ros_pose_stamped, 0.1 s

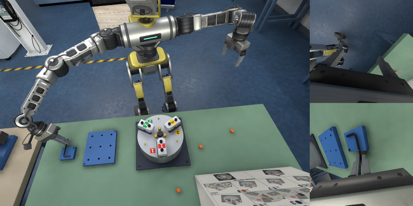R 474 -540 25, 27 48 -84, -13 -84 -52, 5. L 290 401 181, -1 0 -100, 98 18 -1, 100. Base. Camera 882 -134 757, -58 9 -81, 23 97 -6
right_pose: {position: {x: 0.4737, y: -0.5404, z: 0.0252}, orientation: {x: -0.953, y: 0.100, z: -0.113, w: 0.264}}
right_gripper: {position: 0.0052}
left_pose: {position: {x: 0.2905, y: 0.4013, z: 0.1812}, orientation: {x: -0.642, y: -0.767, z: 0.002, w: 0.002}}
left_gripper: {position: 0.1001}
base: {forward: 0.0000, left: 0.0000, turn_left: 0.000}

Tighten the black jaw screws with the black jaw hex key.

right_pose: {position: {x: 0.4738, y: -0.5404, z: 0.0247}, orientation: {x: -0.953, y: 0.100, z: -0.110, w: 0.263}}
right_gripper: {position: 0.0001}
